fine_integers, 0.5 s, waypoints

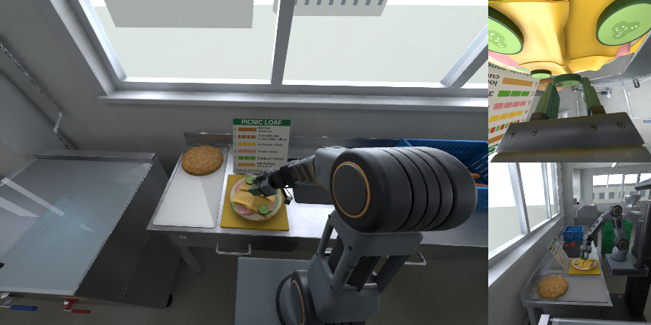R 414 142 101, 22 63 -75, -95 32 -1, 40. Base. Camera 20 170 648, 70 3 -72, 4 -100 0
41394,14156,10133,-14595,20189,5476,3950,0,0,0

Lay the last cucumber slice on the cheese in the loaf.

38688,21242,8059,-16278,19033,6240,3884,4,6,0
